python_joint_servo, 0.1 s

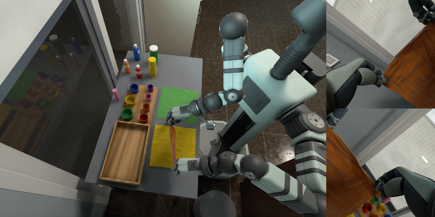R joints 150 -8 53 117 69 3 43, 495 -56 265, 32 -12 -94, 88 -33 35, 0, tips 13 38 103, 17 50 106, 3 46 104, -11 42 102. L joints 100 49 100 112 56 21 -58, 565 115 262, 30 -16 -94, -84 41 -34, 0, tips 12 -34 106, 16 -44 106, 2 -42 107, -10 -38 103. Torso joints 726. Base. Camera 689 220 971, -24 -44 -87, -89 45 1
right.servo_j([2.615, -0.136, 0.931, 2.044, 1.208, 0.060, 0.753])
right.gripper.move(0.000)
right.move_thumb(0.013, 0.038, 0.103)
right.move_index(0.017, 0.050, 0.106)
right.move_middle(0.003, 0.046, 0.104)
right.move_ring(-0.011, 0.042, 0.102)
left.servo_j([1.744, 0.857, 1.738, 1.953, 0.983, 0.365, -1.014])
left.gripper.move(0.000)
left.move_thumb(0.012, -0.034, 0.106)
left.move_index(0.016, -0.044, 0.106)
left.move_middle(0.002, -0.042, 0.107)
left.move_ring(-0.010, -0.038, 0.103)
torso.move(0.726)
base.move(0.000, 0.000, 0.000)

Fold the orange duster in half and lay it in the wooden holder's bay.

right.servo_j([2.614, -0.137, 0.931, 2.042, 1.208, 0.059, 0.752])
right.move_thumb(0.015, 0.052, 0.097)
right.move_index(0.017, 0.036, 0.101)
right.move_middle(0.003, 0.043, 0.102)
right.move_ring(-0.011, 0.043, 0.102)
left.servo_j([1.743, 0.858, 1.738, 1.953, 0.982, 0.364, -1.016])
left.gripper.move(0.001)
left.move_thumb(0.015, -0.061, 0.096)
left.move_index(0.016, -0.028, 0.100)
left.move_middle(0.004, -0.032, 0.102)
base.move(0.008, 0.003, -0.020)
